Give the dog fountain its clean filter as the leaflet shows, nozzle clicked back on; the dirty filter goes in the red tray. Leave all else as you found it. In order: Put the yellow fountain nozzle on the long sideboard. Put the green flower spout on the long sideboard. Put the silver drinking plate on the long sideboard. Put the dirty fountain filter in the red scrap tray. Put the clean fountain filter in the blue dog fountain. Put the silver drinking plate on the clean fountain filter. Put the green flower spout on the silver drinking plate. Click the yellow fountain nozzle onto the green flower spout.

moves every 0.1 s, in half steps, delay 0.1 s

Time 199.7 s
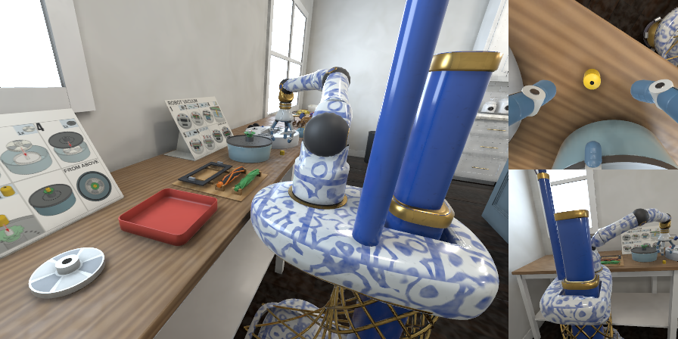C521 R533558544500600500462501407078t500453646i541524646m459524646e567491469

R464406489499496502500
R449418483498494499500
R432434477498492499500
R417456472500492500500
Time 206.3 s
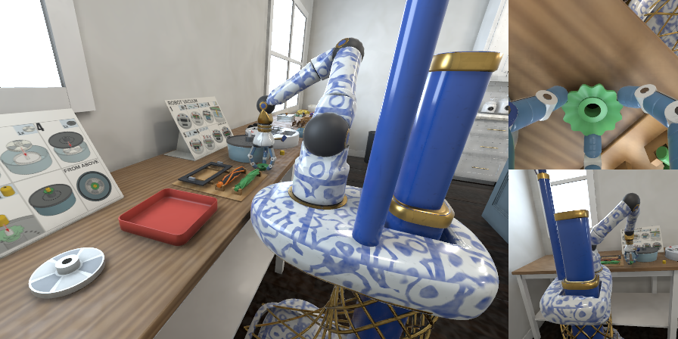C521 R507581486500600500477500403052t500465647i530517647m472516647e570474457

Rt500496500m494504500
R500494500
R500476500
R499456502
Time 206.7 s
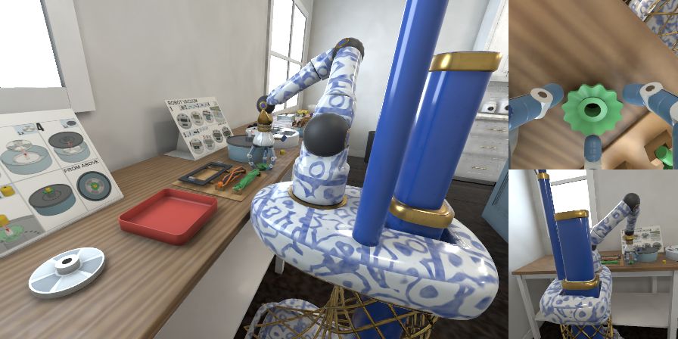C521 R507580486500600500477500403063t500460647i534520647m466519647e570473456

R499432504
R499412508
R496402518500502500500
R490404528498504499500
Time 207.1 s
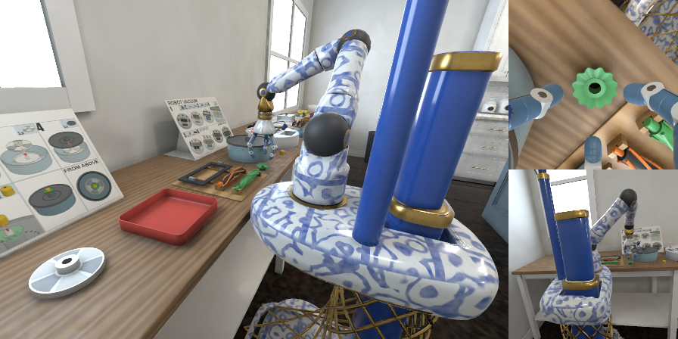C521 R507563487500600501477501403063t500460647i535520647m466520647e572467449

R482412544498504499500
R476424559498506499500
R472444577500508500500
R468464588500510500500
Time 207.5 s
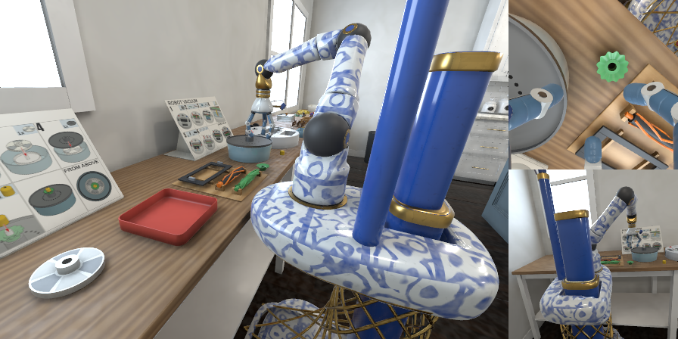C521 R503545498500600500473500404063t500460647i535520647m465520647e566468452

R466478594500510500500
R462490597501510498500
R464502593503510499500
R467510584503510499500
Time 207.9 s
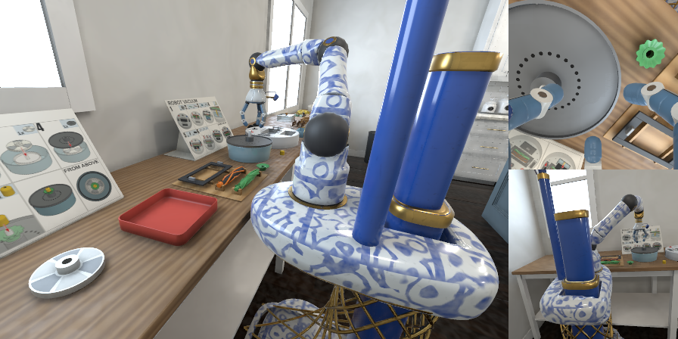C521 R495540518500600499466499406063t500460647i535520647m465520647e553478465

R479520558
R488526532
R495518513504502501500
R499506504502502501500
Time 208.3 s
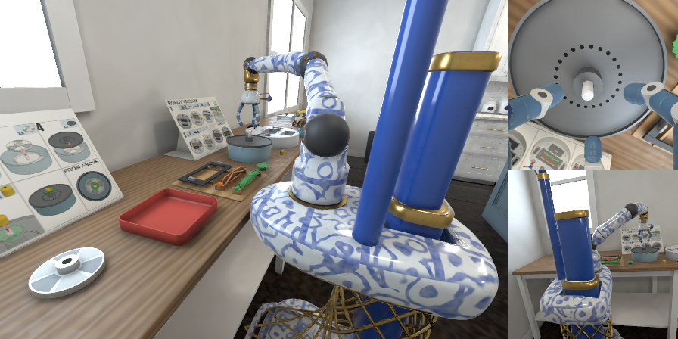C521 R491544529500600499463499407063t500460647i535520647m465520647e546484470

hold
hold
R500516500t500504500i497498500m503499500
R500536500t500505500i496498500m504498500
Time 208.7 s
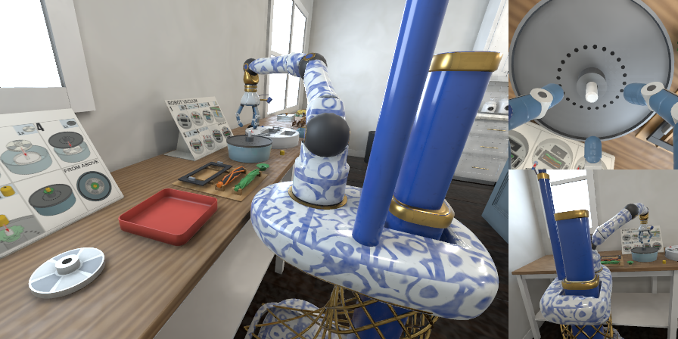C521 R491545529500600500462500408063t500460647i535520647m466520647e546485470

R499554502t500505500i496498500m504498500
R499564502t500505500i496498500m504497500
R500556500t500505500i496498500m504497500e504512508
R500540500t500505500i496498500m504498500
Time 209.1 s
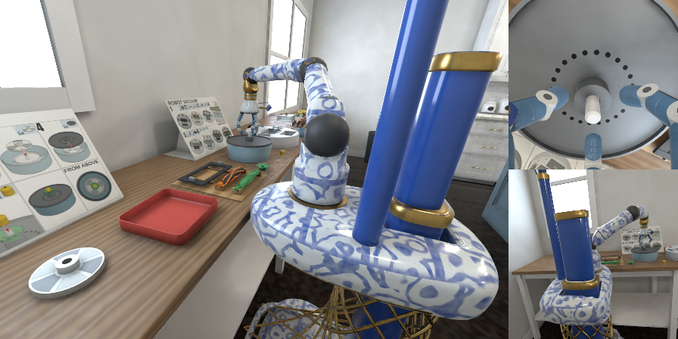C521 R491557530500600499462499408052t500467647i530517647m470517647e548489472

R498518499t500505500i496498500m504498500
Rt500505500i496497500m504498500
Rt500505500i496497500m504498500
Rt500501500i496497500m504498500
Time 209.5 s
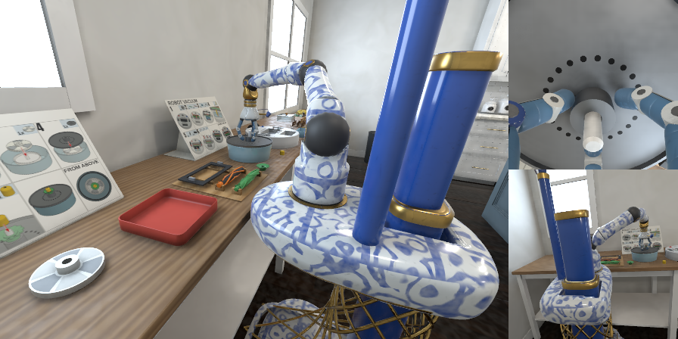C521 R490561530500600500462500408041t500473647i526515647m475515647e548489472

Ri496498500m504498500
Ri499500500m504498500
Rm504497500
Rt500505498i495497498m504498498
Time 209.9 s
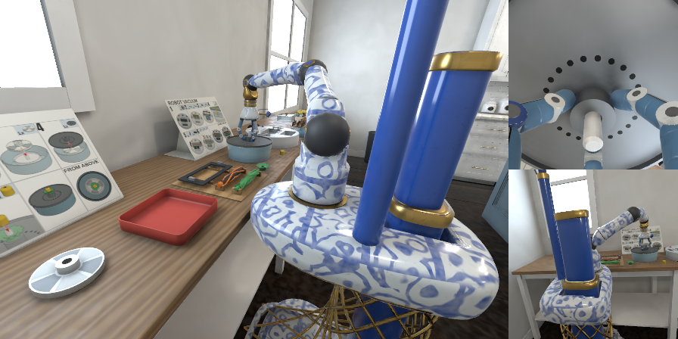C521 R490561530500600500462500408036t500473647i524513647m479512647e548489472

Rt500512496i485492494m512493494
Rt500516494i480489491m517490491
hold
Rt500515494i481489491m517490491
Rt500514494i482490491m516491492
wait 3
R498496499
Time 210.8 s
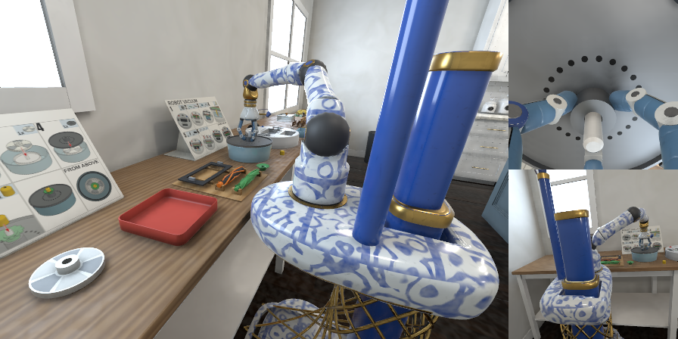C521 R491561530500600500462500407033t500475646i522513646m480512646e548489472

hold
hold
R500498500t500515494i480488490m519490491
R500486500t500518492i477486487m522488488
R500466500t500517493i479487489m520489489
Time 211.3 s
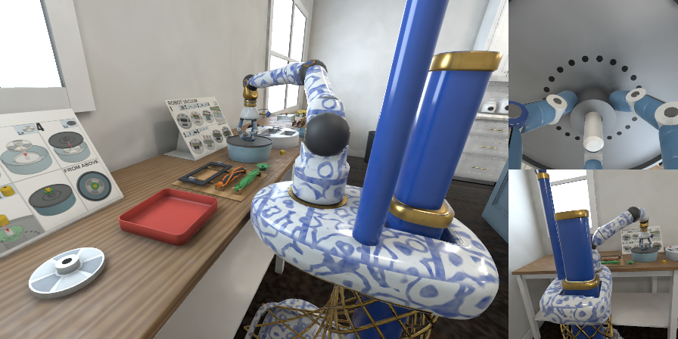C521 R491561530500600500462500408033t500475646i522513646m480512646e548489472

R498448499t500513494i482489491m516491492
R498438499t500515494i480488490m518490491
R496432499t500517493i478487488m520488489
R492428497t500519491i475486486m523487487
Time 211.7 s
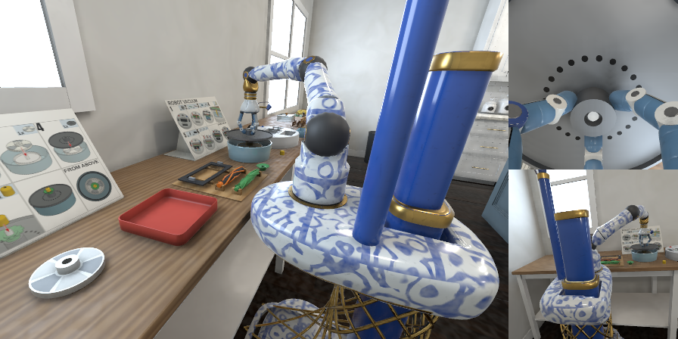C521 R490549530500600500462500408033t500475646i522512646m480512646e546485470

R474430484
R447438465t500514495i482489492m516491492
R424450451t500515494i481488490m519490491
R412466444t500517493i478486488m521489489
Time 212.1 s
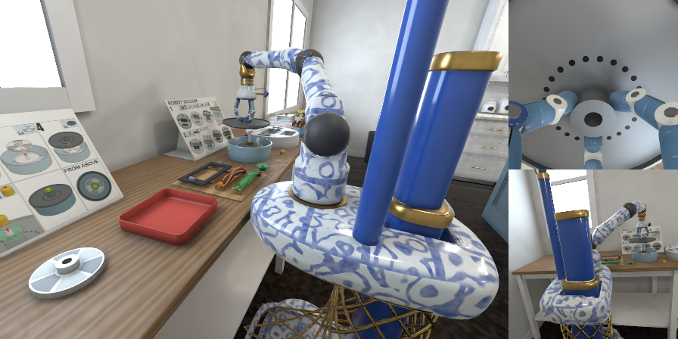C521 R482535524500600500462500408033t500475646i522513646m480512646e539480467

R410478444t500519491i476485486m523488487
R408486443
R409490441
R409492441500500500500t500519492m523487487
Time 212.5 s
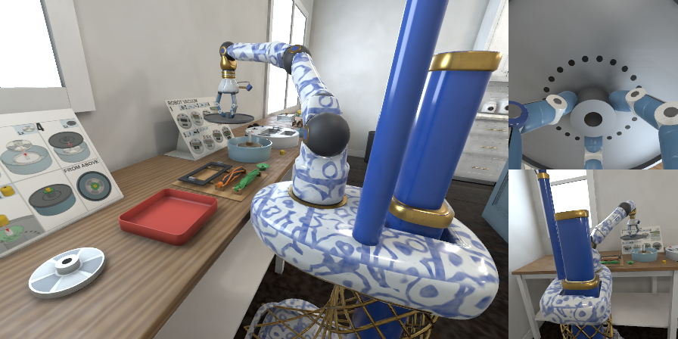C521 R462531512500600500462500408033t500475646i522512646m480512646e527479465

R407494440e431502479
R407494440
R408492443
R410492444
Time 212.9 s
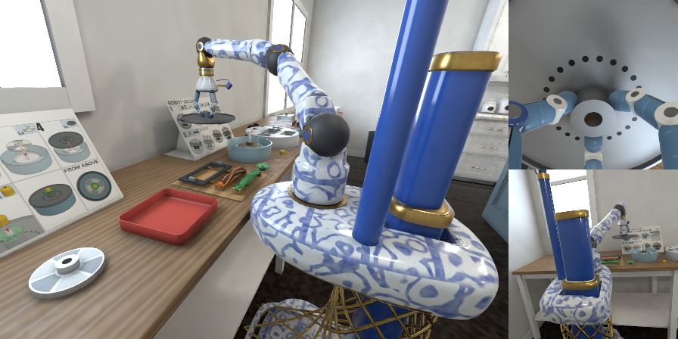C521 R442530499500600500462500408033t500475646i522512646m480512646e510481460

R409498441
R407504440
R412518444
R417538448
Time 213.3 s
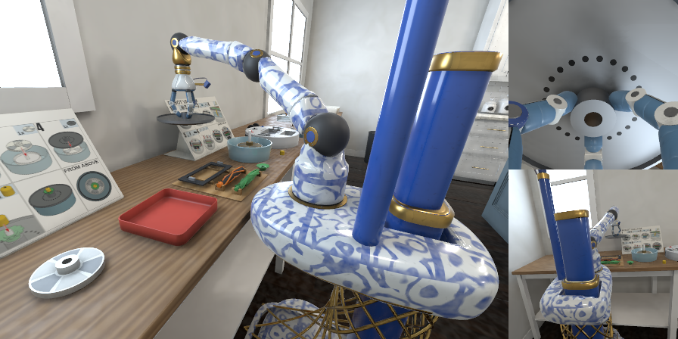C521 R421530486500600499462499408033t500475646i522512646m480512646e491489451

R427560454
R440578461
R455590471
R469598480
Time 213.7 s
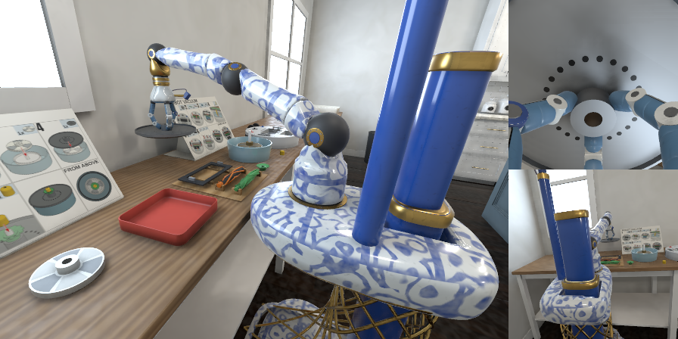C521 R407545476500600500462500408033t500475646i522512646m480512646e480499446

R479602488
R486604493
R493594495500500500500
R498578499
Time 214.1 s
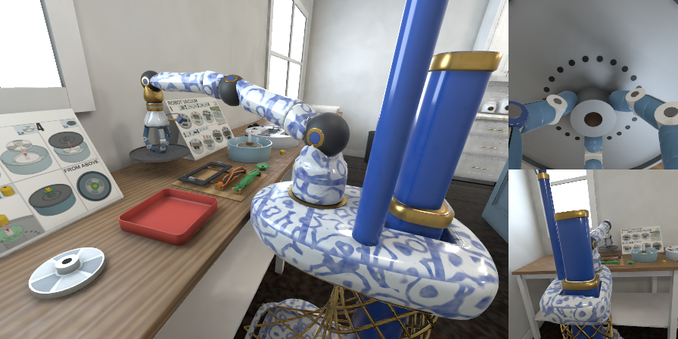C521 R402568473500600500462500408033t500475646i522512646m480512646e480508449

R500554500
R502534501
R502518501e504500501
R500506500
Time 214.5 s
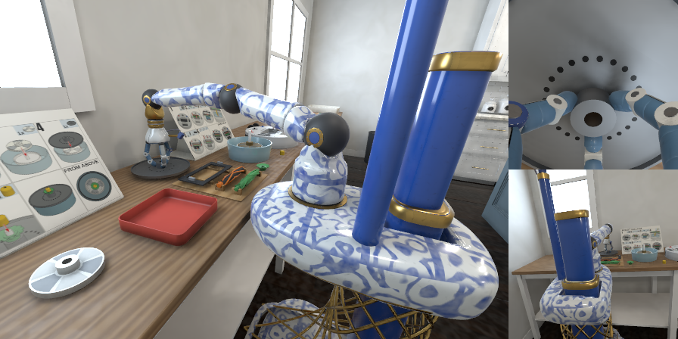C521 R402579473500600500462500408033t500475646i522513646m480512646e480511451

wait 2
Rt500510496i487492494m512494494
R500500500t500499500i499500500m501500500
Ri501500500m499500500
Rt500499500i501501500m499501500
Rt500499500i501501500m499501500
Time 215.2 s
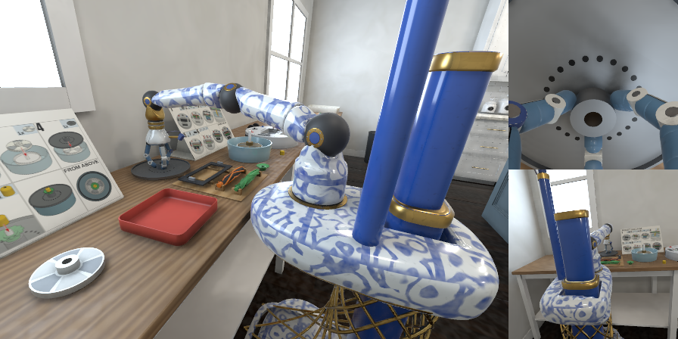C521 R402579473500600500462500408038t500473646i524514647m478513646e480511451

Rt500498500i502501500m498501500
Rt500491500i507504500m491505500
Rt500490500i508505500m490505500
Rt500493500
R500498500t500497500
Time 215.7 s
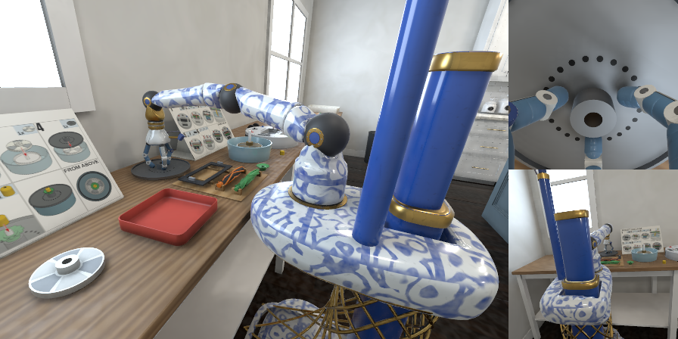C521 R402579473500600500462500408056t500463647i531518647m469518646e480511451

R500484500
R502462501
R521446512
R548438531
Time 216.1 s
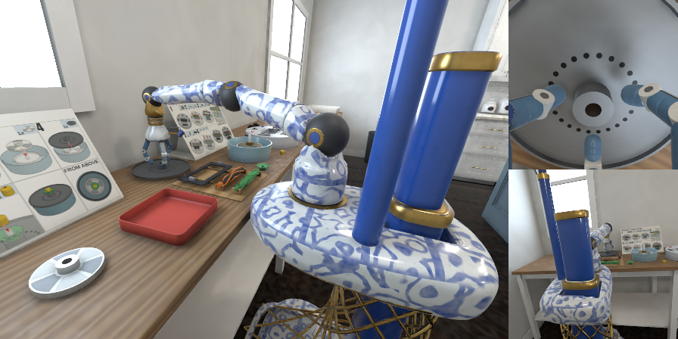C521 R403572474500600500462500408059t500463647i532519647m468518646e482507452

R573442546
R583452552
R586460555
R588466556
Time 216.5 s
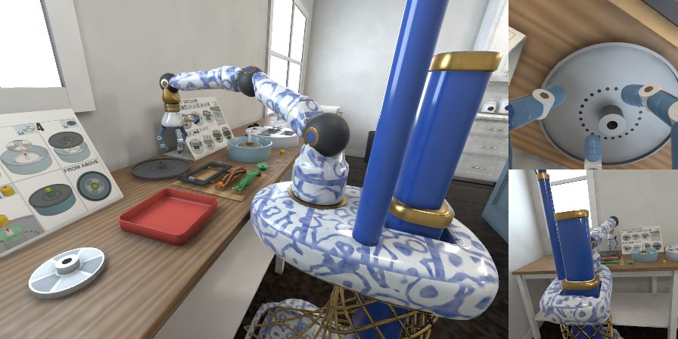C521 R420562485500600500462500408059t500463647i533519647m468518646e499495461

R590468556
R592468557e576464519
R590470556
R588470556
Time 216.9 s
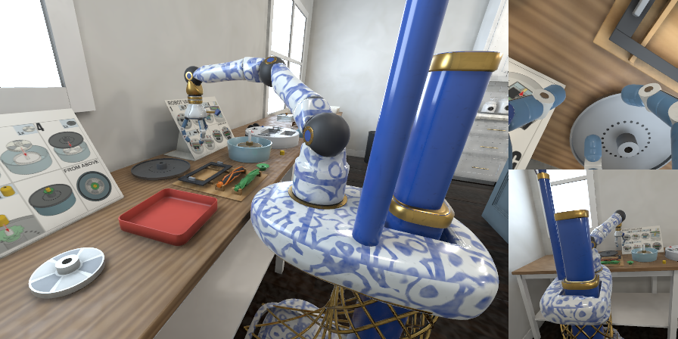C521 R440555497500600500462500408059t500463647i533519647m468518646e516487466

R590470556500500500500
R590470556
R590470556
R590470556
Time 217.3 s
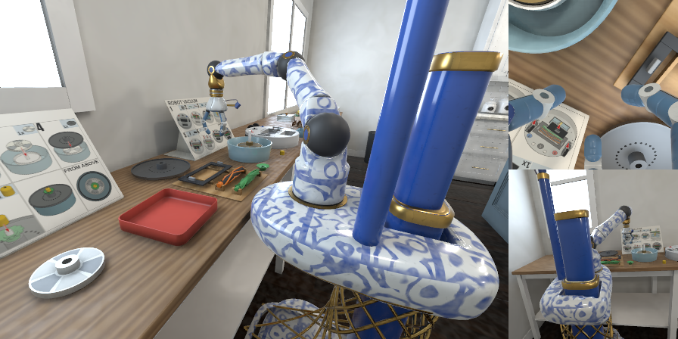C521 R460548510499600501462500407059t500463647i533519647m468518646e530483468

R590472556
R590474556
R588480556
R587488553e533500502
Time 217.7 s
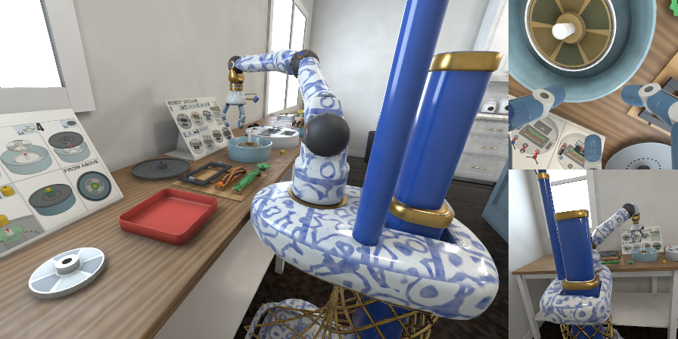C521 R480543523500600500462500408059t500463647i532519647m468518646e541483469

R568500542
R543514527
R522514515
R507506505
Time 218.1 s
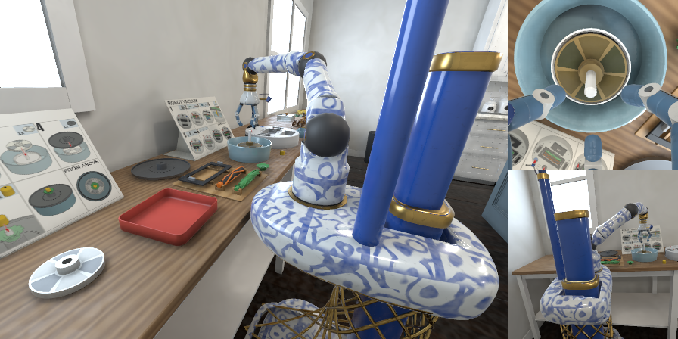C521 R490544529500600500462500407059t500462647i532519647m468518646e546484469

R500500500500500500500
hold
Rt500501500i499499500m501500500
R498516499t500505500i495497500m504498500
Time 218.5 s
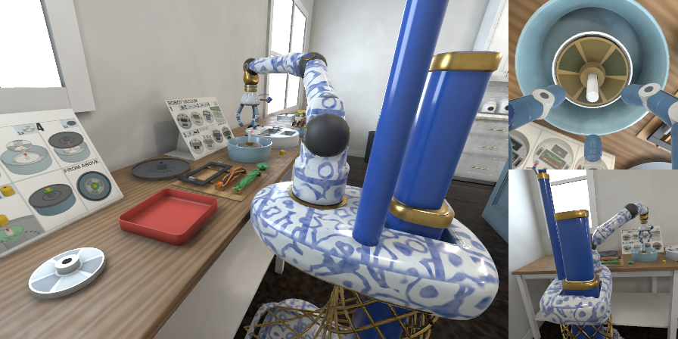C521 R491544530500600500462500407059t500463647i532519647m468518646e546484469

R498538499
R500566500t500505500i495497500m504498500
R502586501t500505500i495497500m504498500
R502580501t500505500i495497500m504498500
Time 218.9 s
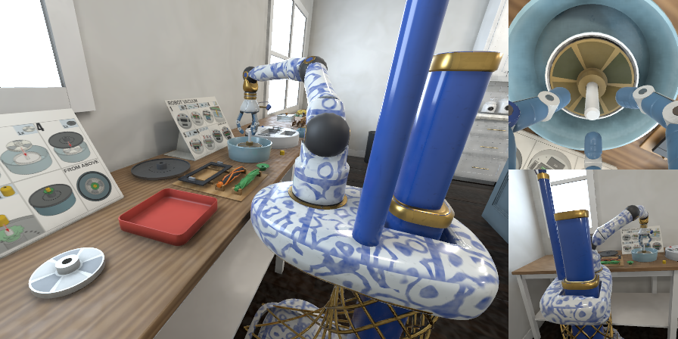C521 R491558530500600500462500407047t500469647i527516647m472516646e548489472

R500560500t500505500i495497500m504498500
R499534497t500505500i495497500m504498500
R501512498t500505500i495497500m504498500
R500502500t500502500i495497500m504498500
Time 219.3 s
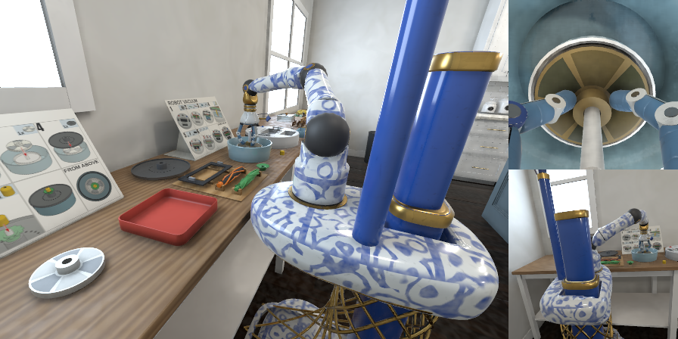C521 R491567529500600500462500407035t500475647i521513647m477514646e549492473

Rt500499500i500499500m504498501
Rm504498500
Rm504497500
Rm505497500
Rt500501499i498499499m501499499
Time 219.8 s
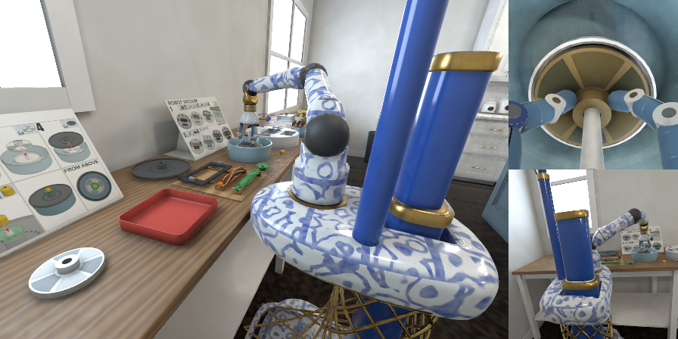C521 R490567530500600500462500407032t500473647i522512647m482511647e549492473

Rt500508497i490495496m508495496
Rt500514494i482490491m515491491
Rt500516494i480489490m518490490
R500484500t500511496i486491493m514492493
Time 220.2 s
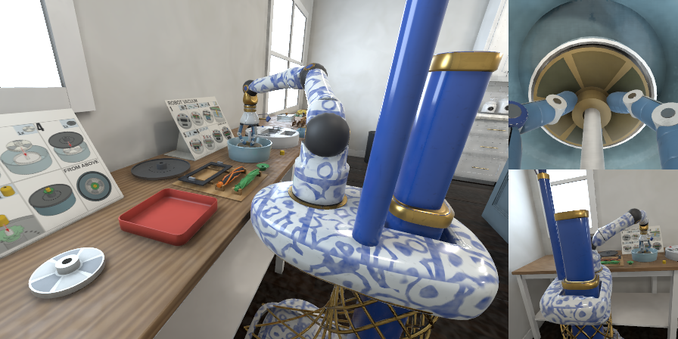C521 R490566530500600500462500407028t500475646i519512646m483510646e549492473

R500464500
R500448500
R500440500
R500436500t500513495i485490492m515492492
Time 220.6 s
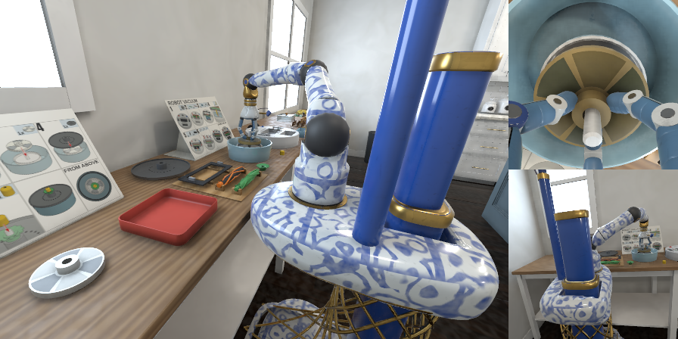C521 R490557530500600500462500407029t500475646i519512646m483510646e548488472

R500434500
R498434495
R495432490i485489492e487470483
R488444464t500511496i486490493m514493493
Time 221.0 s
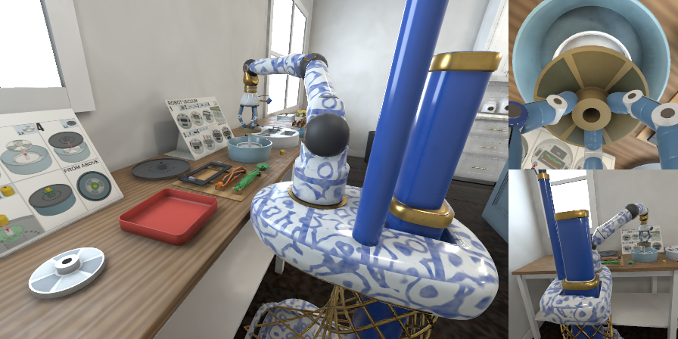C521 R490542528500600500462500407028t500475646i519511646m483510646e546483469

R475460429i487490493m513493494
R470478408i486490493
R466494402t500514495i484489492m515491492
R464506401t500515494i482488490m517490491
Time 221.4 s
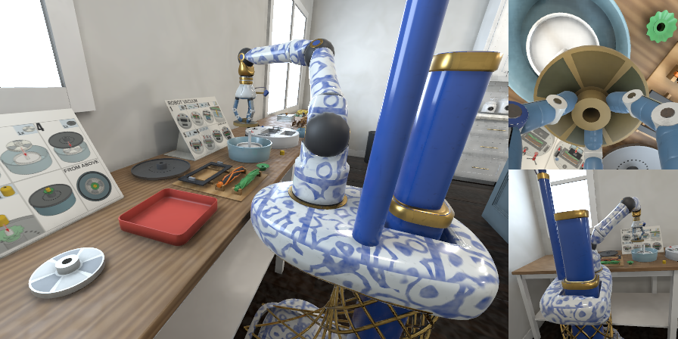C521 R484537510500600501462501407029t500475646i519511646m483510646e550473461

R464514400t500516493i481488489m518490490e504464467
R464516400
R464516400
R464518400i481487489
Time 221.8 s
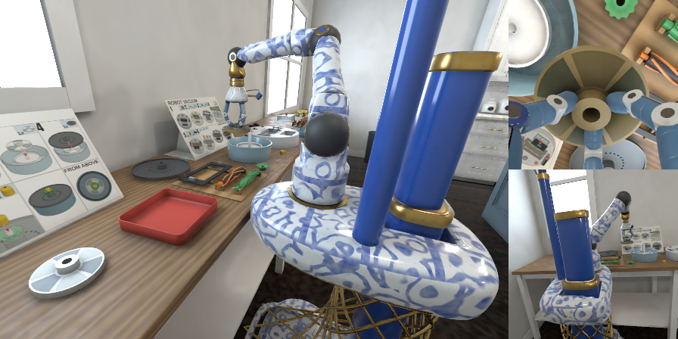C521 R476540489500600501462501408028t500475646i519511646m483510646e549465454

R464518400
R464518400
R466518402e475478474
R466518402
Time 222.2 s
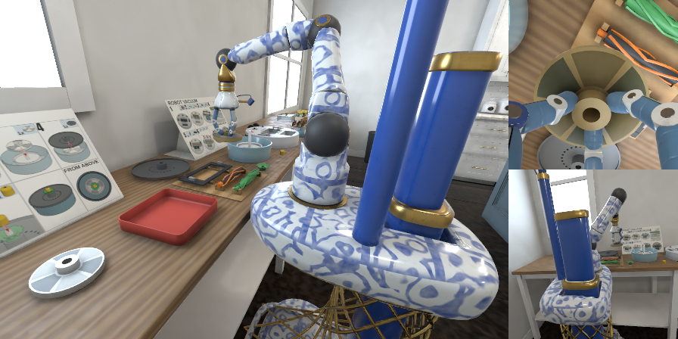C521 R469544467500600501462501408028t500475646i519511646m483510646e545460448

R464518401
R464518400
R464518400
R466518402
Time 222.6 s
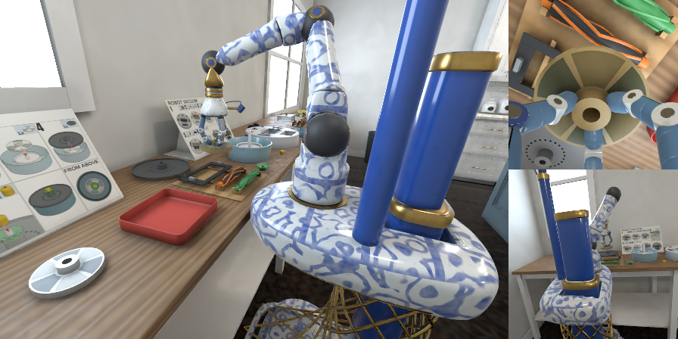C521 R461548445500600501462501408028t500475646i519511646m483510646e537457444

R466518402
R466518402
R464518401
R466518402
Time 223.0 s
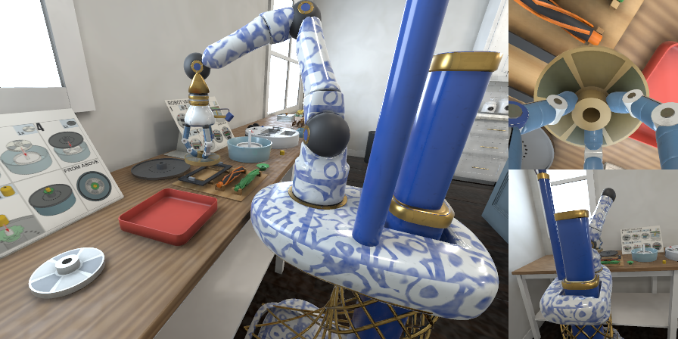C521 R454553423500600501462501408028t500475646i519511646m483510646e526456440

R466518402e438502473
R465520404
R465522404
R468528407500500500500
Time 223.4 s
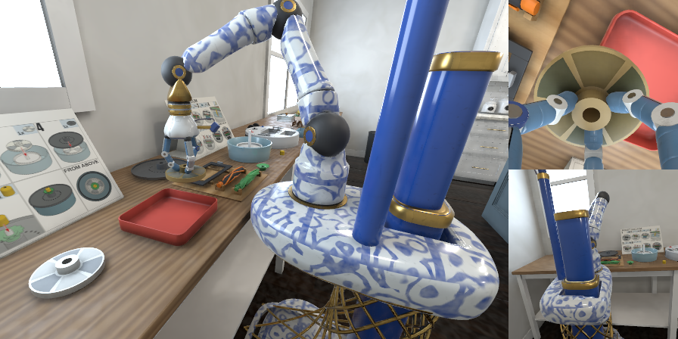C521 R446557402500600500462500408028t500475646i519511646m483510646e511458434

R470532414
R477534434
R487532461
R494522483
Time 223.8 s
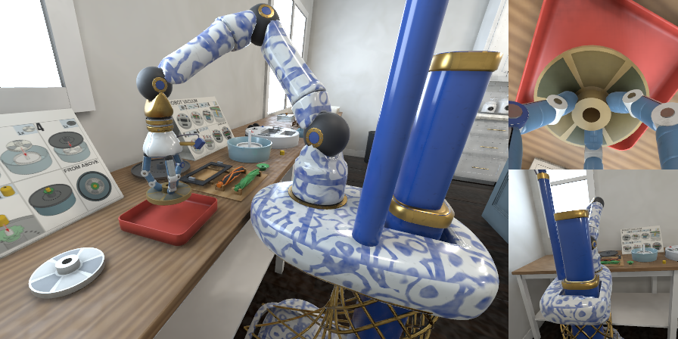C521 R441565388500600501462501408028t500475646i519511646m483510646e498463430

hold
Rt500513495i485489492m514491493
Rt500511495i487490493m511493494
hold
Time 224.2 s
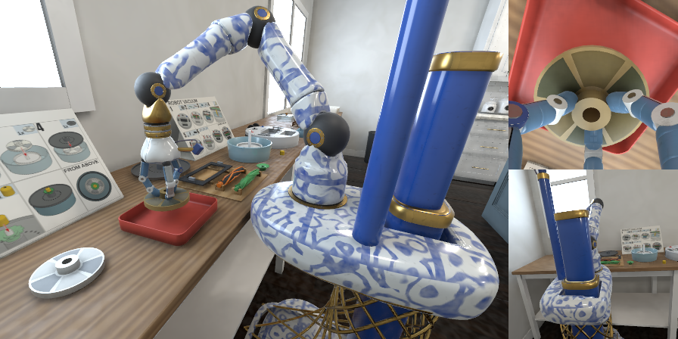C521 R441566387500600500462500408028t500475646i520511646m483510646e498463430

R500512500m512493494
R500530500501500498500e478524513
R500544500e468538522
R500548500501500498500e466542522
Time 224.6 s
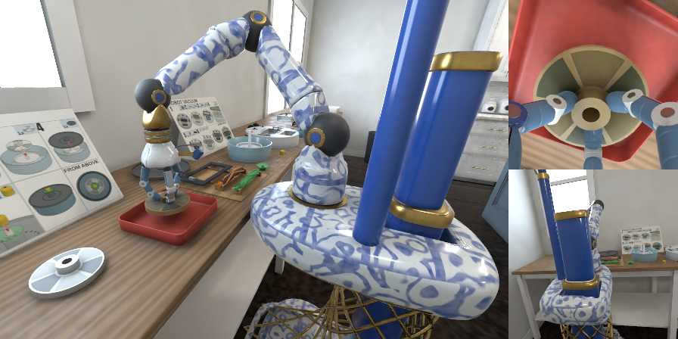C521 R441572387501600501462501408029t500475646i520511646m483510646e494468432

R500538500503500499500t500514495i485490492m513492493e473536516
R500526500t500515494i483488491m515491492e483528513
R500514500t500512495i487490493m512493494
hold
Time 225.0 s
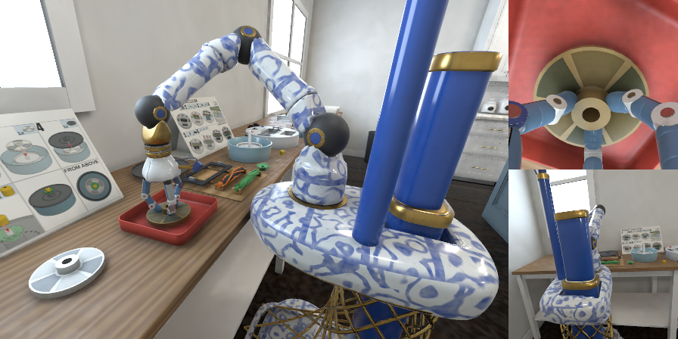C521 R441578387502600502462502408028t500475646i520511646m483510646e489474435

hold
R500500500
R500502500
hold
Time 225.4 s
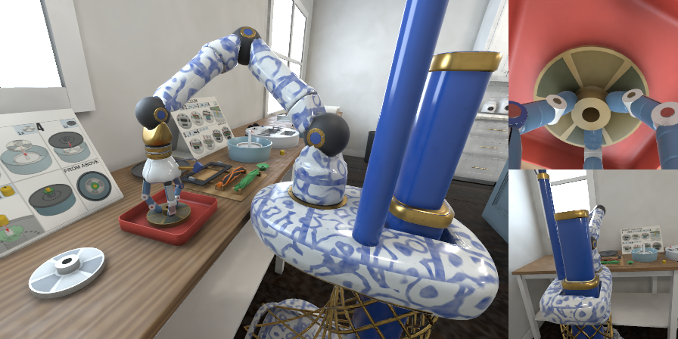C521 R441578387502600502462502408029t500474646i520511646m483510646e489474435

R500500500t500514494i485490492m513492493
Rt500515494i484489491m514491492
hold
Ri484489492
Rm514492493
hold
Rt500511496i488492494m511494495
R500498500t500504499i496497499m504498499
Rt500499500i501500500m499500500
R500498500t500499500i501500500m499500500
Rt500498499i501501499m498501499
Rt500498499i502501499
Rt500495500i506504500m494504500
Rt500489501i511507501m487508501
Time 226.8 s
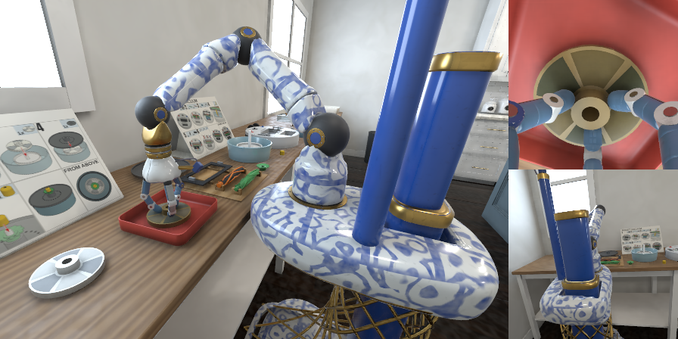C521 R441578387502600502462502408035t500471646i522512646m481511645e489474435

Rt500492501
Ri506504500
hold
hold
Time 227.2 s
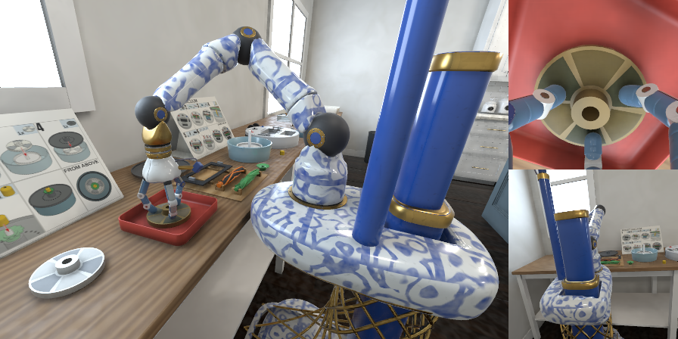C521 R441578387502600502462502408058t500463647i532518647m468518647e489474435

hold
R502486501
R500472500
R495454502
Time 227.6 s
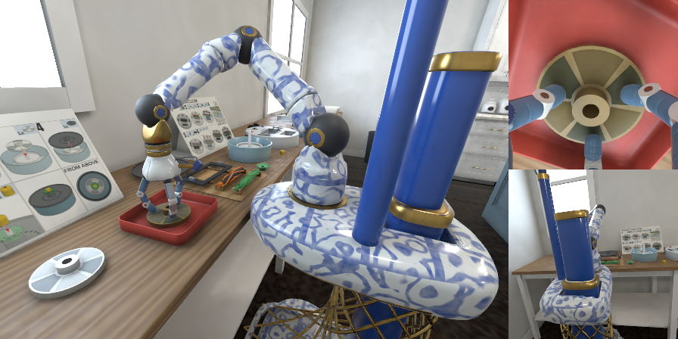C521 R441575387502600502462502408058t500463647i532518646m468518646e491473435

R485446505
R469460510497500501500
R453480517
R458494516497500501500
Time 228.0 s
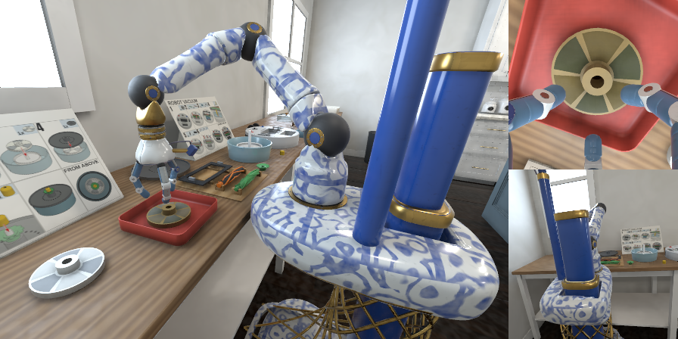C521 R434567389501600500462501408058t500463647i532518646m468518646e492472436

R471500511
R485500505
hold
hold
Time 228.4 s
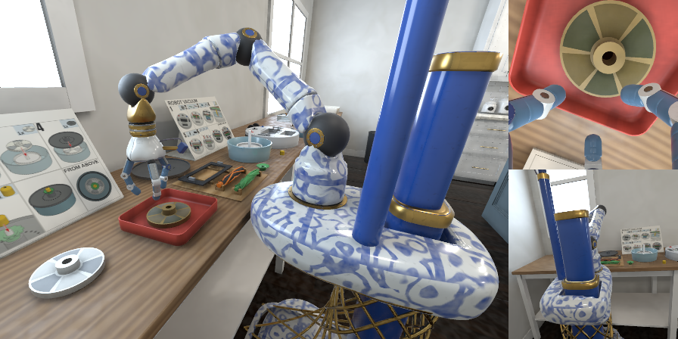C521 R430567390501600500462500408058t500463647i532518646m468518646e490474437

hold
B500502500
B500508500
B500517500
